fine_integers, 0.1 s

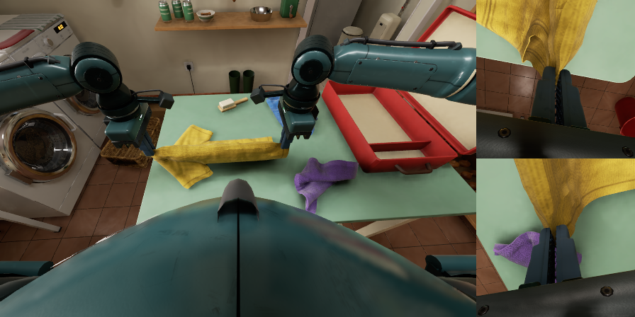R 409 -122 141, 0 1 -100, 100 6 0, 4. L 386 227 139, -1 0 -100, -100 -5 1, 4. Base. Head 0 54. Camera 102 0 497, 58 0 -81, 0 -100 0
40892,-12238,14092,-21474,-22843,-24,415,38616,22733,13916,22685,-21659,-119,360,0,0,0,8,9494

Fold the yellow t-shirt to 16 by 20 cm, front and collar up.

40221,-12239,15308,-21612,-22797,-109,390,37957,22737,15067,22688,-21654,-139,348,11,10,2,36,9487
